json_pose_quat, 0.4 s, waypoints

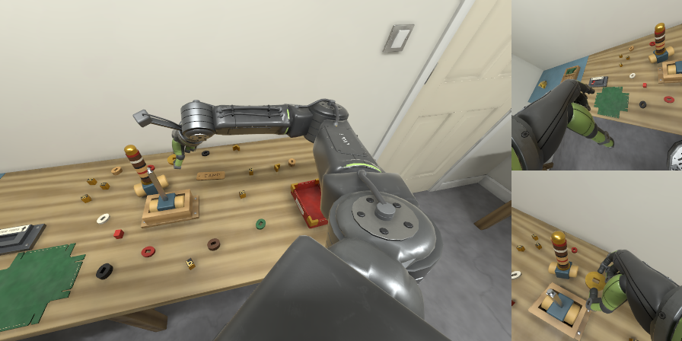R 539 -212 169, 19 34 -92, 87 -49 0, 20, tips 17 22 107, 17 70 108, 6 45 63, -10 43 56, -22 42 51. L 427 175 321, 0 0 -100, -100 0 0, 72, tips 15 12 123, 15 -106 124, 6 -44 74, -10 -40 66, -21 -39 59. Base. Head -48 45. Camera 77 -60 554, 47 -52 -71, -74 -68 0
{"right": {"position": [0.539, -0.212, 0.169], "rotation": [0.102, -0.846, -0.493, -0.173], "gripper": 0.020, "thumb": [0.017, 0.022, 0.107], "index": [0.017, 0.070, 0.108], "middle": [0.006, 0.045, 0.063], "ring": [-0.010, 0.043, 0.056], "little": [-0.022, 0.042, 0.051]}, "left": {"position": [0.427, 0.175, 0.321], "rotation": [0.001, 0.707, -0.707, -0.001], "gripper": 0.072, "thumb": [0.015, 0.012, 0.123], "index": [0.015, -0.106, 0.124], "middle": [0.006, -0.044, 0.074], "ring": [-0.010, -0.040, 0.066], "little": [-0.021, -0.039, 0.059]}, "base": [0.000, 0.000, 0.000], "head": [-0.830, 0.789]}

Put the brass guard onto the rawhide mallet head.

{"right": {"position": [0.502, -0.174, 0.207], "rotation": [0.094, -0.868, -0.455, -0.174], "gripper": 0.005, "thumb": [0.018, 0.033, 0.103], "index": [0.019, 0.058, 0.103], "little": [-0.021, 0.041, 0.052]}, "left": {"rotation": [0.001, 0.707, -0.707, 0.000], "index": [0.016, -0.106, 0.124]}}
